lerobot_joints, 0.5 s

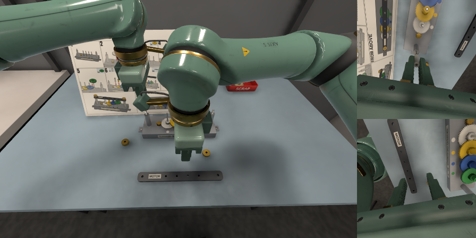R joints 112 23 -82 125 -119 117 161, 379 -50 116, 0 0 -100, 99 -12 0, 44. L joints 119 18 -90 89 141 -116 13, 534 50 146, -1 1 -100, -99 12 1, 11. Torso joints 185. Base. Head -8 49. Camera 216 -11 414, 65 -9 -75, -14 -99 0
{"right_j1.pos": 111.6, "right_j2.pos": 22.8, "right_j3.pos": -82.5, "right_j4.pos": 125.2, "right_j5.pos": -119.3, "right_j6.pos": 116.5, "right_j7.pos": 160.9, "right_grip.pos": 40, "left_j1.pos": 118.8, "left_j2.pos": 18.2, "left_j3.pos": -90.5, "left_j4.pos": 89.1, "left_j5.pos": 141.0, "left_j6.pos": -115.5, "left_j7.pos": 12.7, "left_grip.pos": 10, "t1.pos": 185.1, "forward.pos": 0.0, "left.pos": 0.0, "turn_left.pos": 0.0, "pan.pos": -8.0, "tilt.pos": 48.9}

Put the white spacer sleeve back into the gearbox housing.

{"right_j1.pos": 103.8, "right_j2.pos": 19.1, "right_j3.pos": -87.8, "right_j4.pos": 130.1, "right_j5.pos": -127.2, "right_j6.pos": 112.5, "right_j7.pos": 170.8, "right_grip.pos": 40, "left_j1.pos": 117.1, "left_j2.pos": 7.8, "left_j3.pos": -91.0, "left_j4.pos": 82.9, "left_j5.pos": 137.9, "left_j6.pos": -112.2, "left_j7.pos": 15.0, "left_grip.pos": 0, "t1.pos": 185.1, "forward.pos": 0.0, "left.pos": 0.0, "turn_left.pos": 0.0, "pan.pos": -7.9, "tilt.pos": 48.9}
